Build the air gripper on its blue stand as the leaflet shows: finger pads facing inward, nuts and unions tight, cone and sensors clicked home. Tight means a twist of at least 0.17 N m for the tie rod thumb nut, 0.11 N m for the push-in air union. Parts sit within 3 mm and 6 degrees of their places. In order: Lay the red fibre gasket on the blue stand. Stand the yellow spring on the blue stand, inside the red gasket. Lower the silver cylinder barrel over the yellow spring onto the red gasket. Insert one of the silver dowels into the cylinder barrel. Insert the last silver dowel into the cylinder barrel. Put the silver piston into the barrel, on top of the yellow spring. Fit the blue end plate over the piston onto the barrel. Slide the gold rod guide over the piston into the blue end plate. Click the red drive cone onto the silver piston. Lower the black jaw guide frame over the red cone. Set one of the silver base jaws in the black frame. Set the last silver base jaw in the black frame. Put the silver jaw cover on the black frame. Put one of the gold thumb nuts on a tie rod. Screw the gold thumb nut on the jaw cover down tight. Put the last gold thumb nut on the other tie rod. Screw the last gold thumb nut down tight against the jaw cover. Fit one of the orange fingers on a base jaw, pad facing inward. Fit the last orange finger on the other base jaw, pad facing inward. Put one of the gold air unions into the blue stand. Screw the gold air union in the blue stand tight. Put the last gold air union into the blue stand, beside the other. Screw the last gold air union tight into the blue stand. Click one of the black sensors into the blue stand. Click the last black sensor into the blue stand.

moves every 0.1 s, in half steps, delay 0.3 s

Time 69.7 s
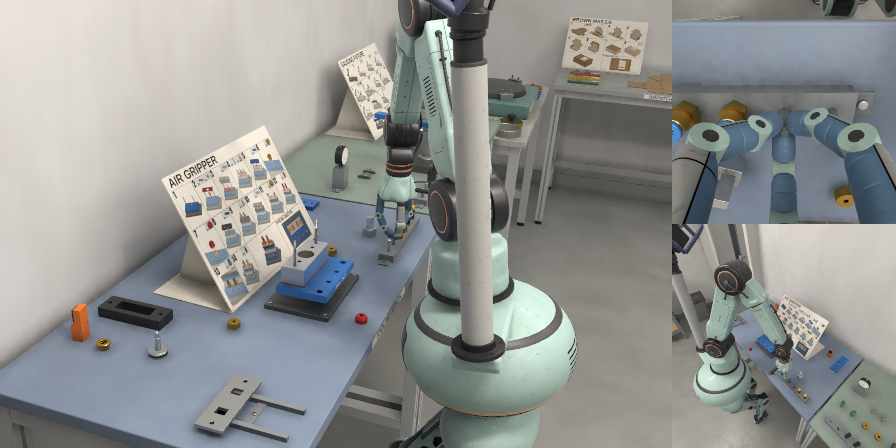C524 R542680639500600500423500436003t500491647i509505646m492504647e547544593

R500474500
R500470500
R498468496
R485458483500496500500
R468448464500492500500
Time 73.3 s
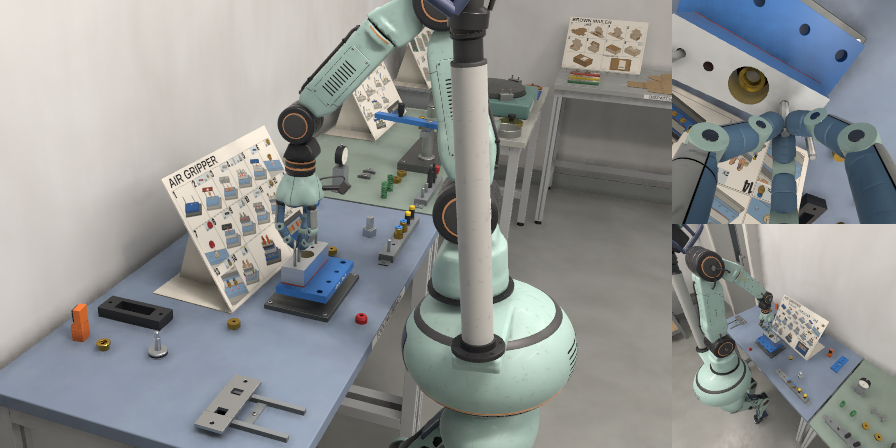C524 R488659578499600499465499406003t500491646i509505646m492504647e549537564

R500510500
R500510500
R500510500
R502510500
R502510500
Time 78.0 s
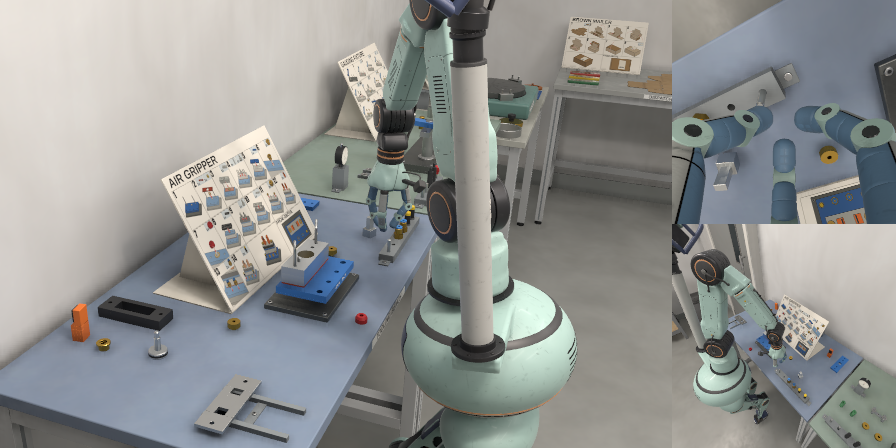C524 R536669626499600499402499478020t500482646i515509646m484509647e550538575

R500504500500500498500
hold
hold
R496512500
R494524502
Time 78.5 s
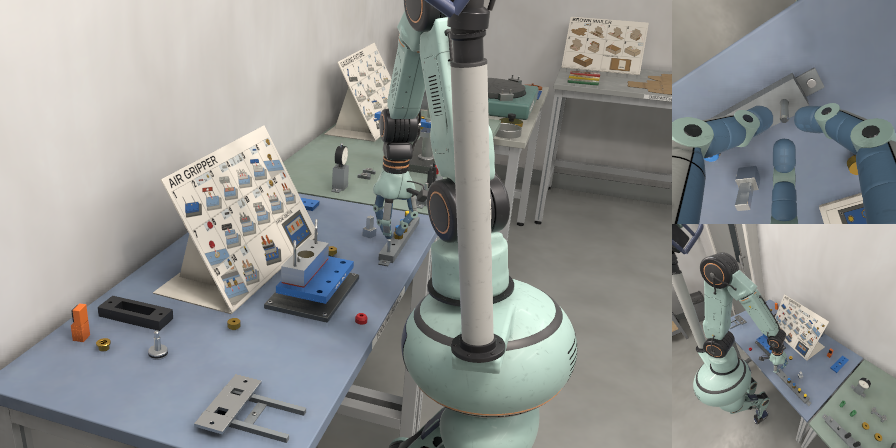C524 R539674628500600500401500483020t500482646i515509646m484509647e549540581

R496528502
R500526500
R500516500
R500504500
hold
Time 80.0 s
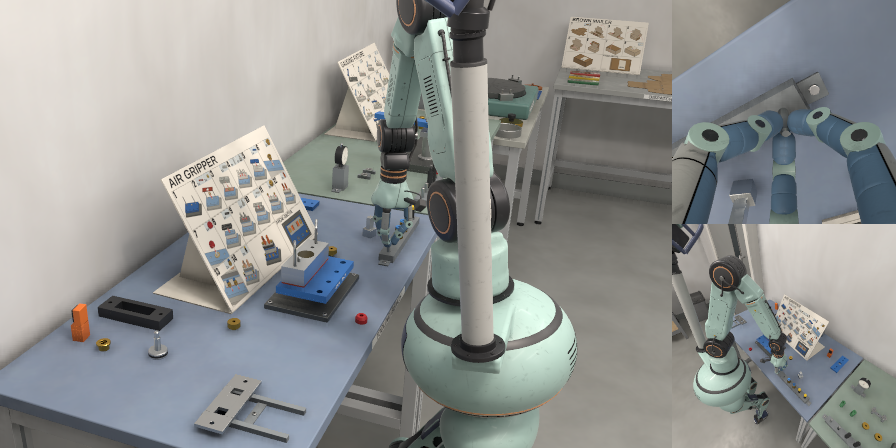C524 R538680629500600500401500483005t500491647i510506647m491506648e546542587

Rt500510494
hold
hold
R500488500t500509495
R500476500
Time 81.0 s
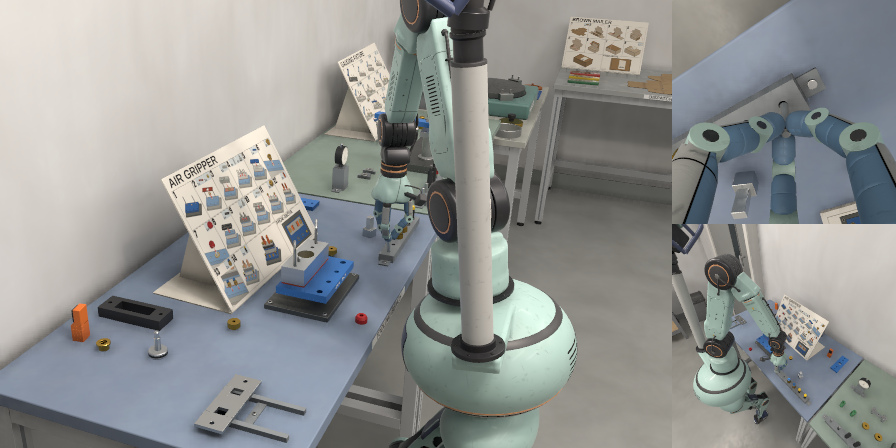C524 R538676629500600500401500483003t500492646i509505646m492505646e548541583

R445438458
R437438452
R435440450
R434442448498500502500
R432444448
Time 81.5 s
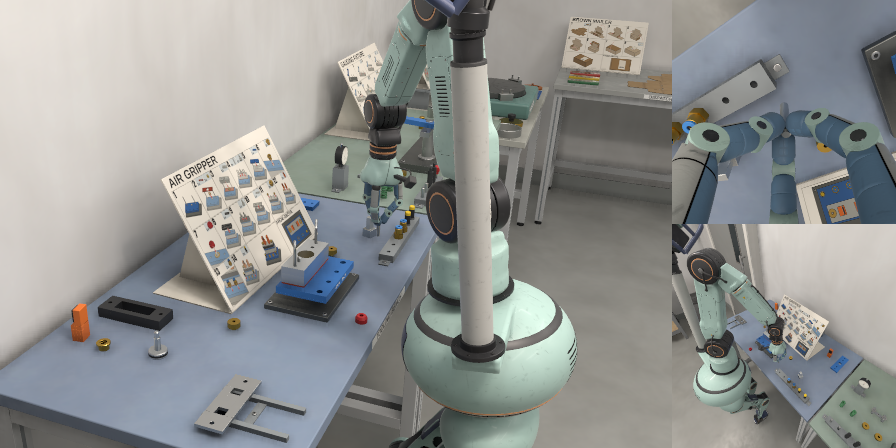C524 R530663622501600501401501483003t500492646i509505646m492505646e552537567

R430444449
R430448449
R430460445
R432482446
R443518456498500502500
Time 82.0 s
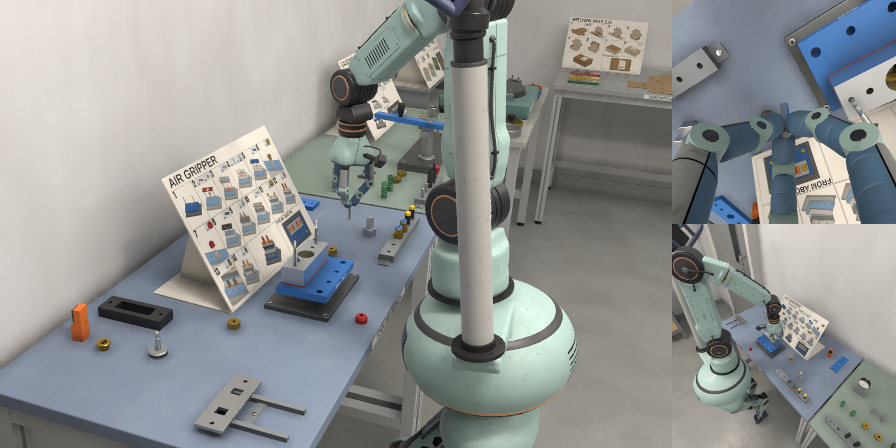C524 R512647608500600501401500483003t500492646i509505646m492504646e561535556

R456550467
R475564482
R487562491i487493492m513494492
R496544496
R500526500
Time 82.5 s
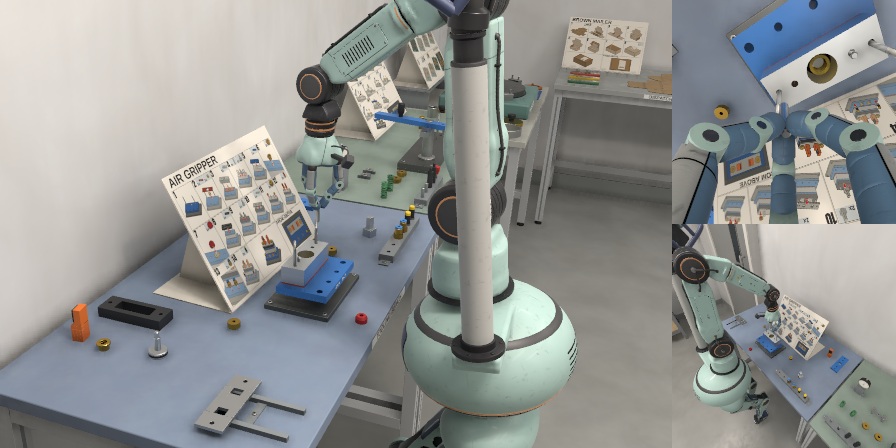C524 R496646595500600501401500484003t500492646i509505646m492504646e559535560

R502514500
R500508500
hold
R500500500
hold
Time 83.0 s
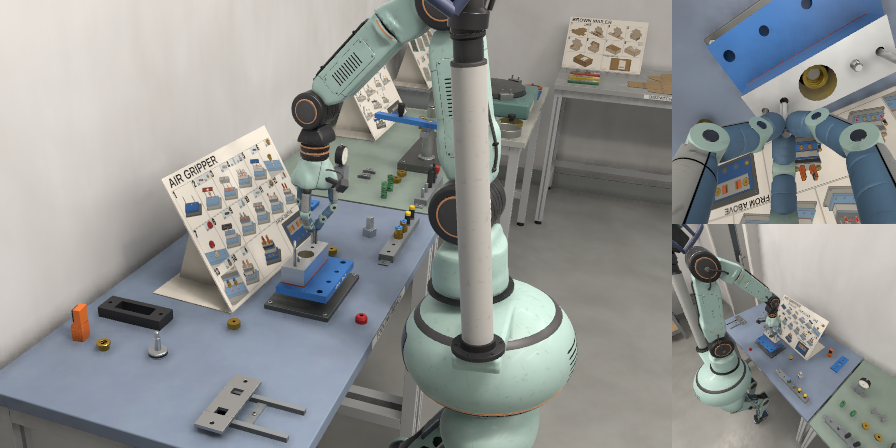C524 R494657594499600500401499484003t500492646i509505646m492505646e552536564

hold
hold
R500504502498500502500
R500508504496500502500
R502508502
R500506500
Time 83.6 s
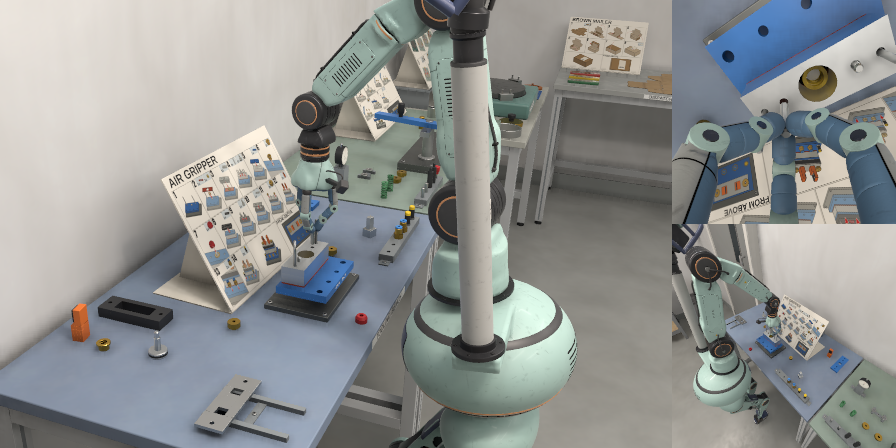C524 R494657594499600500401499483003t500492646i509505646m492505646e551536564

R500508500
R500510500
R500510500
R500508500
R500508500
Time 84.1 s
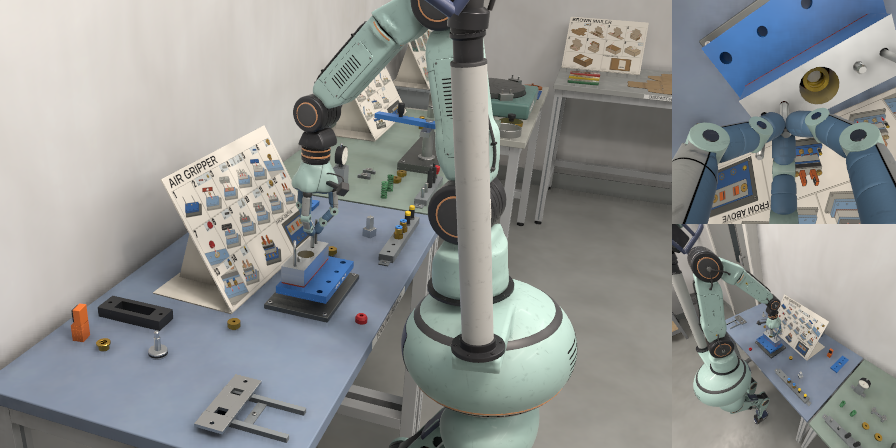C524 R494659595498600498401498483003t500492646i509505646m492505646e550537565

R500510500
R500510500
R500510500
R500510500
R500510500
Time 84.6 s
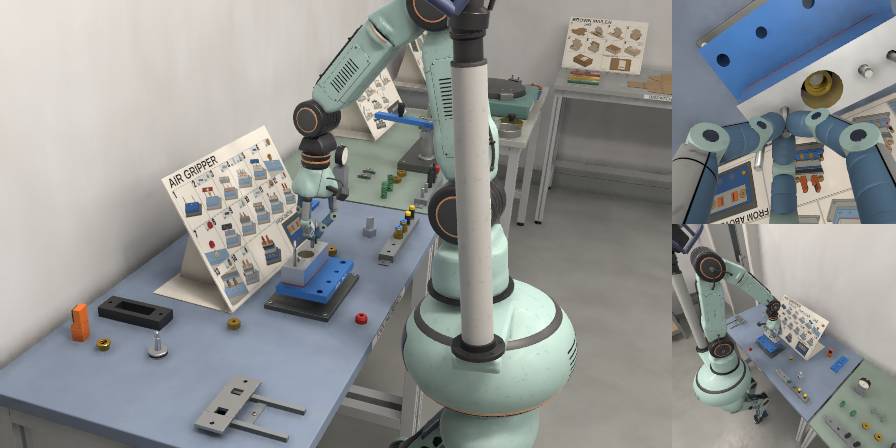C524 R494662595498600498401498484003t500492646i509505646m492505646e548537566

R500510500
R500510500
R500508500
R500508500
hold
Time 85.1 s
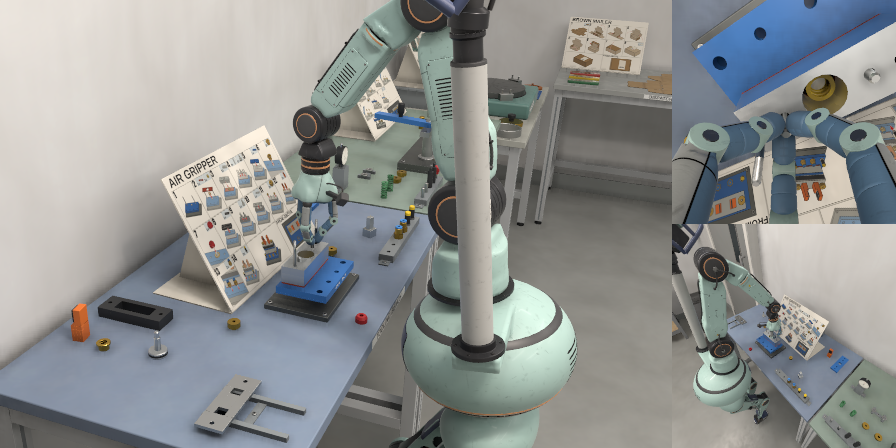C524 R494664595498600498401498483003t500492646i509505646m492505646e546538567

R500502500
hold
hold
Rt500505498i493497497m507497497
Rt500501500i499500500m501500500
Rt500498500i502501500m498501500
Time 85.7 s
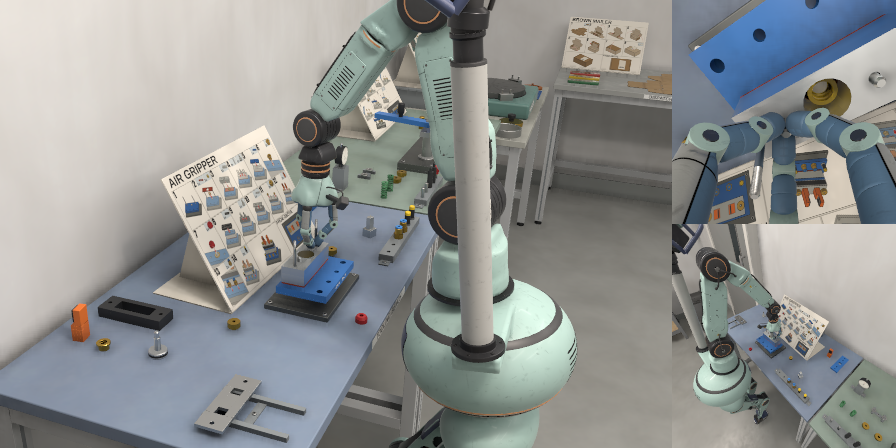C524 R494666595498600498401498483003t500492646i509505646m492505646e545538568

Rt500496499i504502499m497502499
Rt500495499i504502499m496502499
Rm497502500
Rt500497501i501501501
Rt500498501i501500501
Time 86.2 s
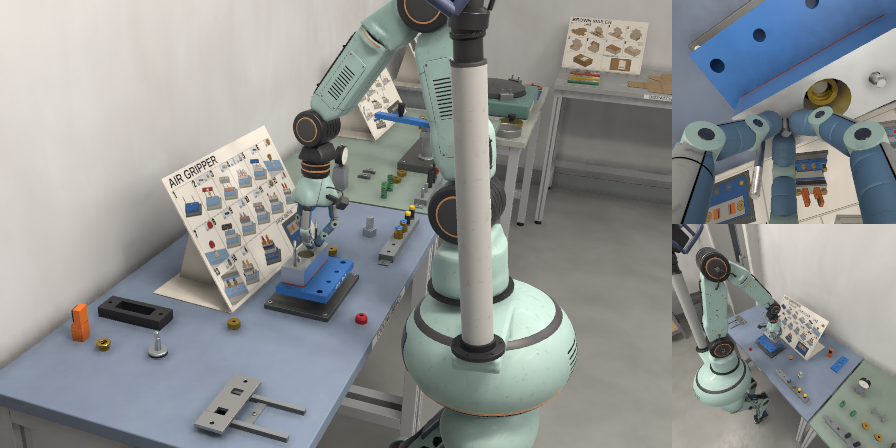C524 R494666595498600498401498483009t500489646i512507646m489506646e545538568

Rt500498501m499501501
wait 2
R500486500
R500470500
R500448500
R500434500t500496500i504502500m496502500
R500442500
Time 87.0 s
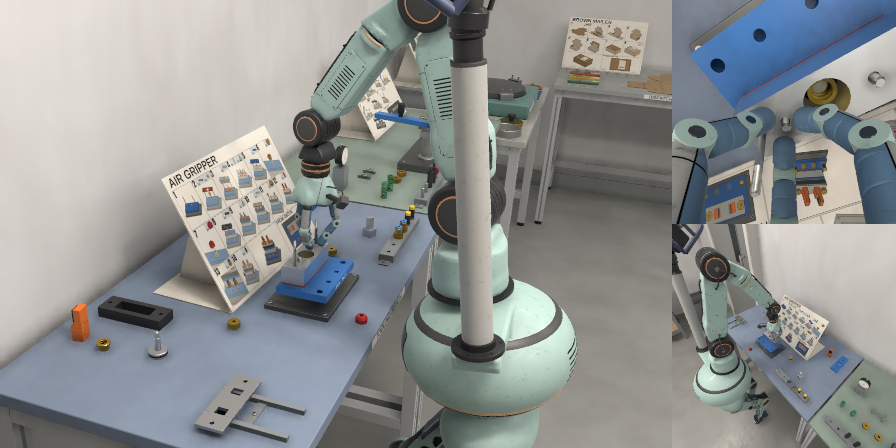C524 R494665595498600498401498483016t500484647i514508646m486508647e546538567

R498458498498500500500i503502500
R487472487498502500500
R472480474500506500500t500499500
R453494453500510498500
R436506436500514498500
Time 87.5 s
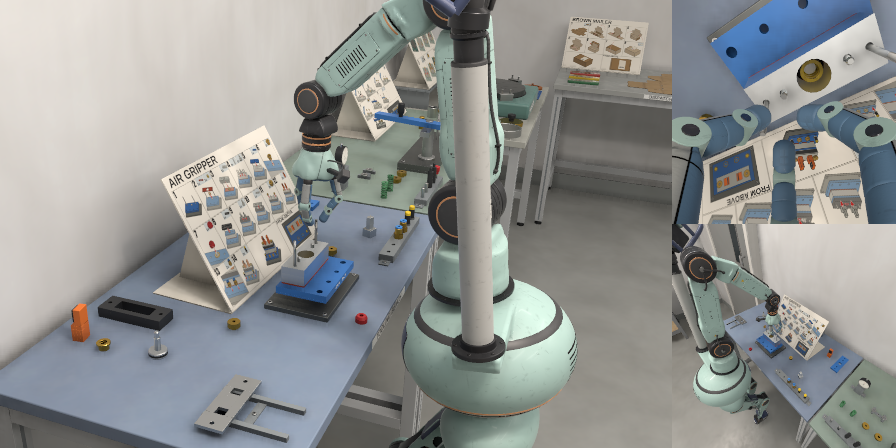C524 R494651595498600498401497484024t500480647i517510646m483510647e555536562

R429516429500516500500
R429522427500516500500
R429524427500514500500
R429524429498514500500
R429524427498516500500
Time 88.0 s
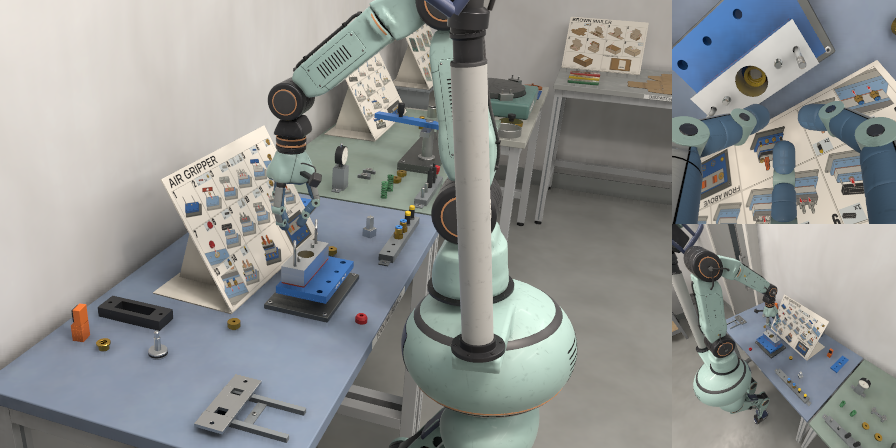C524 R481650581499600499400499494025t500479647i518510646m482510647e549537564

R429524427500516502500
R427524427500516502500
R429524427498516500500
R427526427498516500500
R429526429500516502500
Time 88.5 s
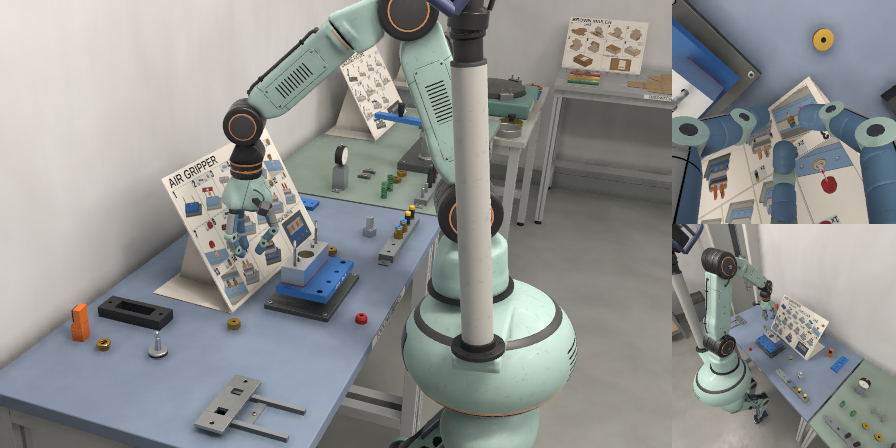C524 R462656561499600500400499508025t500479647i518510646m482510647e531542562

R429526429500516502500
R427526427500514500500
R429530429500514500500
R433534432500514502500
R444536444498512502500
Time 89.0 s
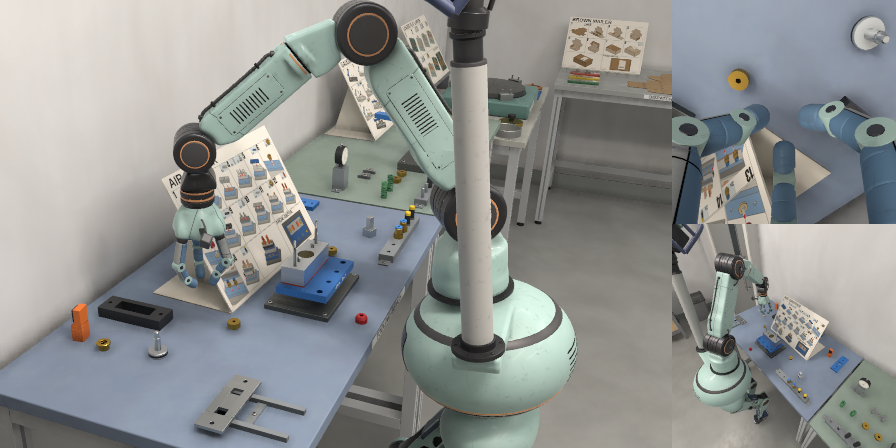C524 R442662541500600500403500523025t500479647i518510646m482510647e513552555

R459536459498510502500
R479530479
R494522494
hold
R500502500500500500500
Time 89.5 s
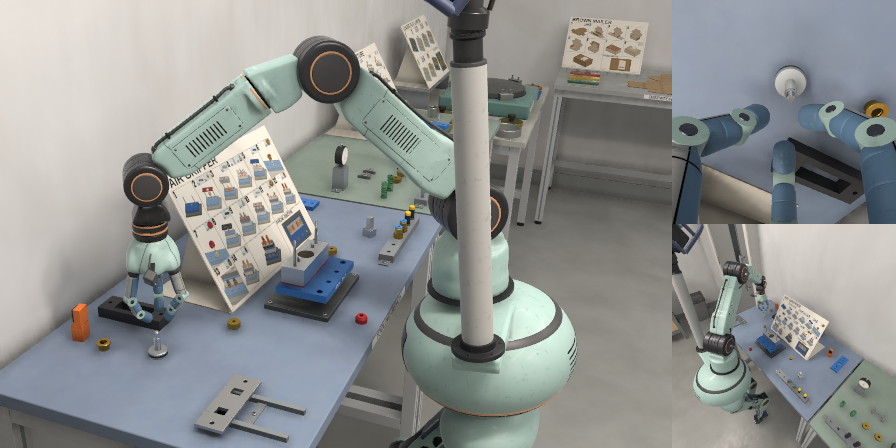C524 R426671525500600500406500534025t500479647i518510646m482510647e498566546

hold
hold
R502510498
R506520496
R504528496
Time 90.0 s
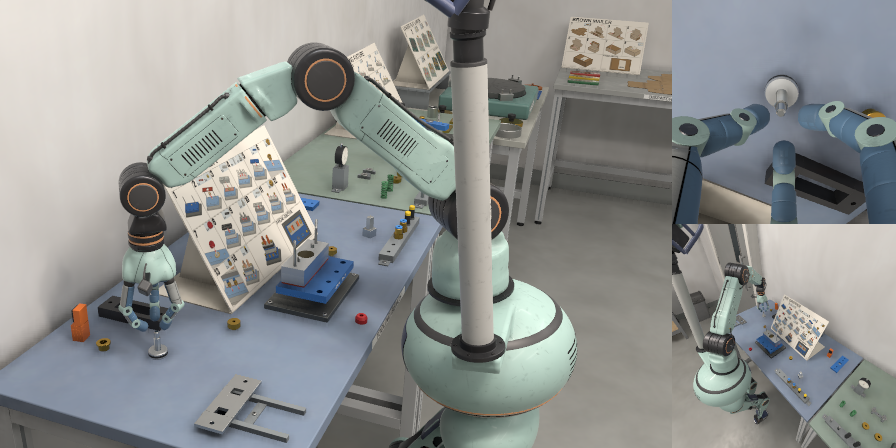C524 R425674524500600500406500535025t500479647i518510646m482510647e497568546

R502532498
R500532500
R500524500
R500514500
hold
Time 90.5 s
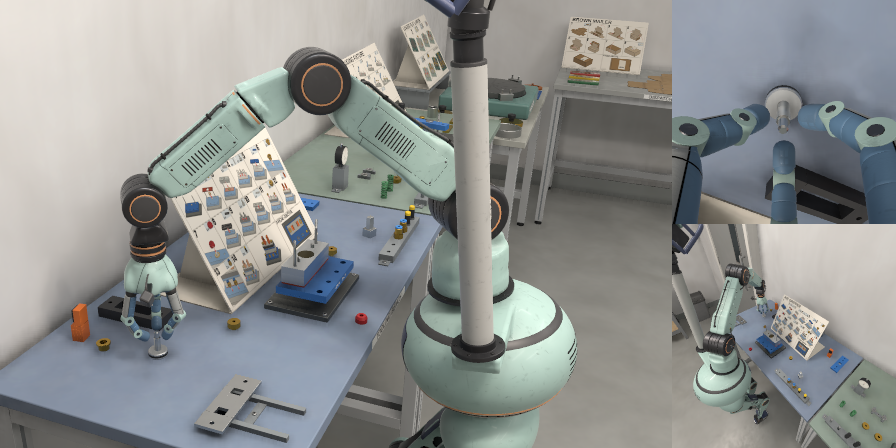C524 R426679523500600500406500535025t500479647i518510646m482510647e495570545

hold
Rt500505500i496498500m505497500
hold
Rt500505500i496498500m505497500
Rt500505500i496498500m505497499
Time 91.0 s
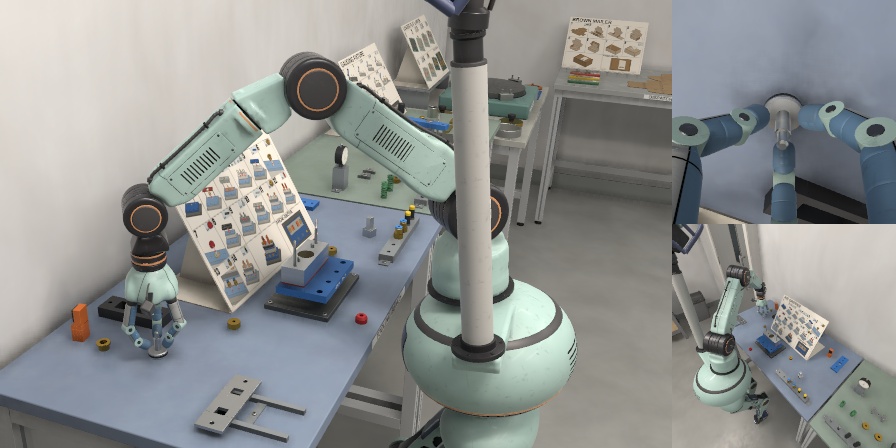C524 R426683523500600500406500535025t500480647i518510646m482510647e494571545

Rt500505500i496498500m505497499
Rt500505500i496497500m505497500
Rt500500499i496497500m500499500
Rt500499499i498499500m500500499
Rt500508496i493496495m509494494
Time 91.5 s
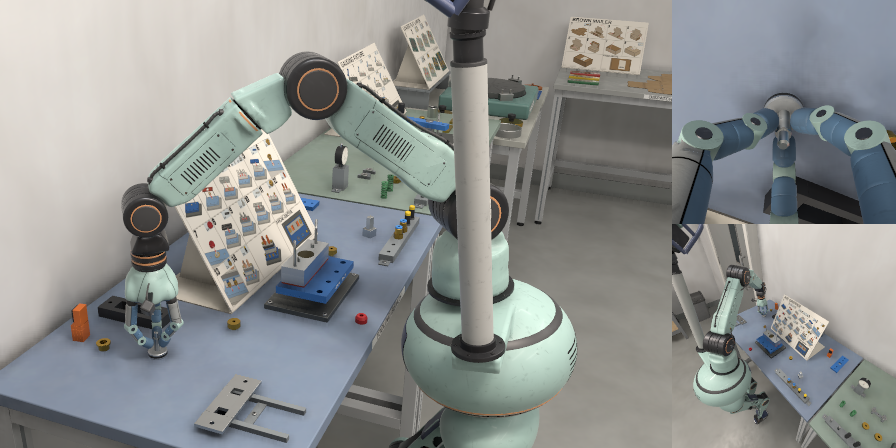C524 R426683523500600500406500535010t500487647i512507647m489507647e494571545

Rt500514494i488493492m516491491
Rt500514494i487493492m516491491
Rm515490491
Ri487492492
hold
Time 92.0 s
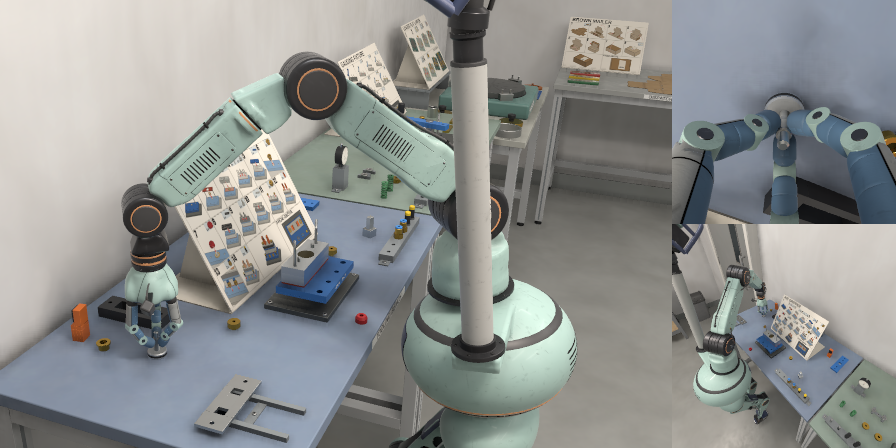C524 R426683523500600500406500535007t500489646i510506646m490507647e494571545

hold
R500490500
R502480502
R506466506
R517456515
R534444534
R554440553t500513493i485491490m516488489
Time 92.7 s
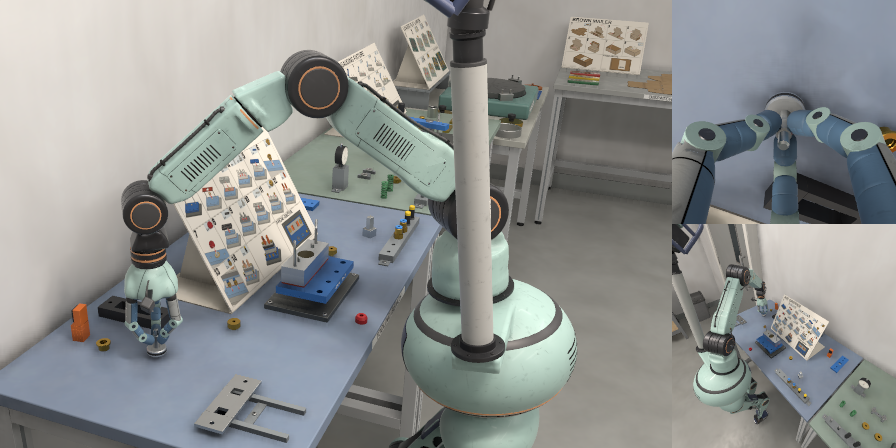C524 R426680524500600500406500535007t500489646i510506646m491507647e495570545

R566442564t500515492i483490488m518487487
R573450569t500516491i481489487m520486486
R575456571502500498500
R575458571
R573460571
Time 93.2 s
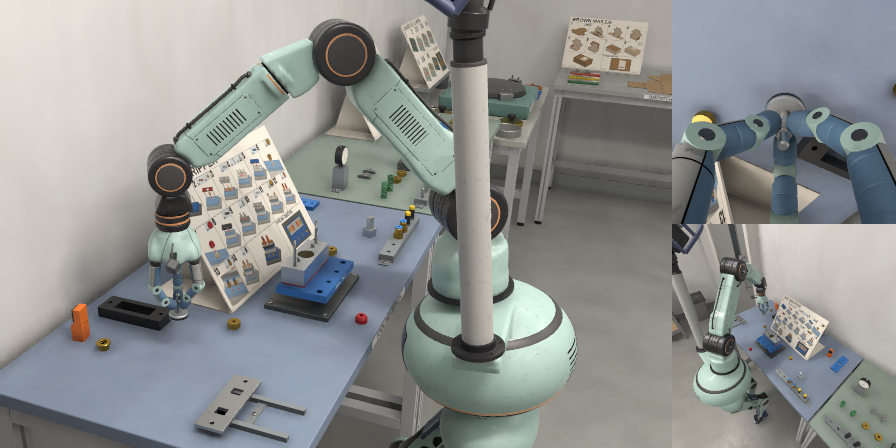C524 R437666534499600500406499535006t500489646i509506646m490506647e507557552

R573460573
R575460573
R575460571
R575460571502500496500
R575460571
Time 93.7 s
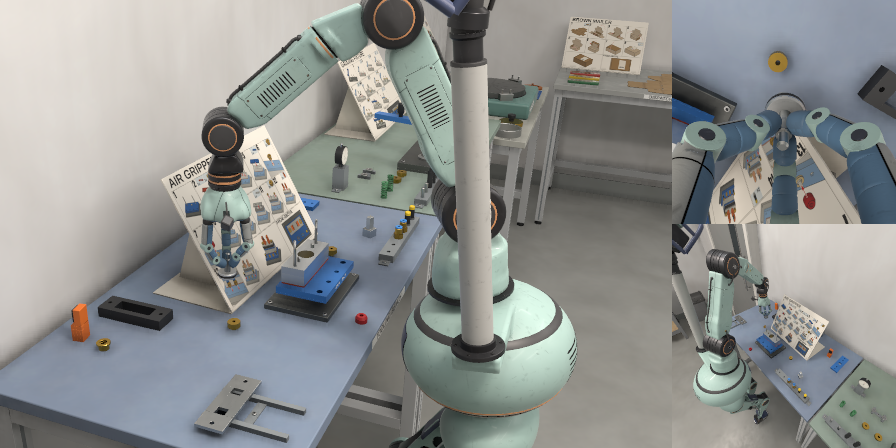C524 R457655554499600500406499535006t500489646i509505646m491506646e528543560

R575466575
R575478575504500498500
R571506567
R560534556i482490488m519485486
R539556538
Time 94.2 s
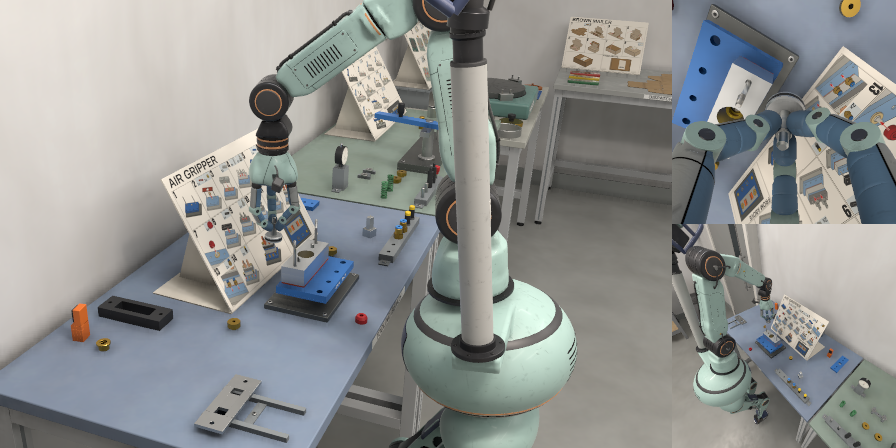C524 R478645573500600500406500535006t500489646i509505646m491506646e550537563

R519564521
R507550510
R502528502
R502514500
R500506500
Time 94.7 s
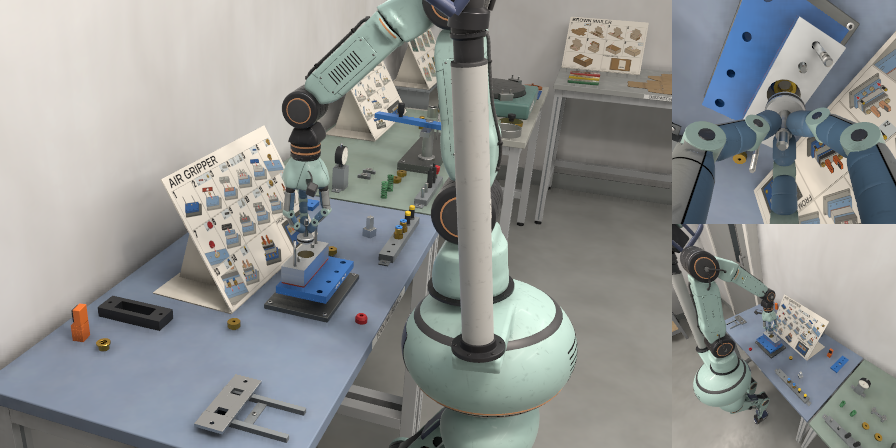C524 R491655586501600502406500535006t500489646i509505646m490506646e552536563

R498502500
hold
hold
hold
R500500498502500500500
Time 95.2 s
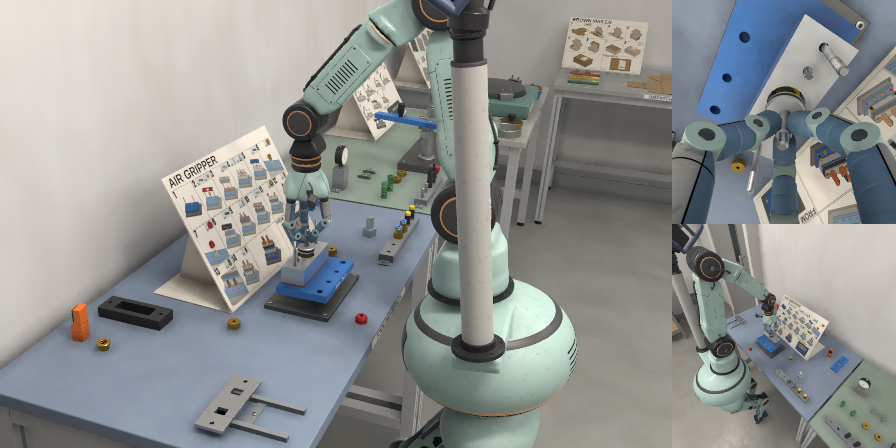C524 R491659586501600502406500535006t500489646i509505646m490506646e549537564

R500504498504500498500
R500506498506500496500
R498506498
R500506498
R500508500
R500508500
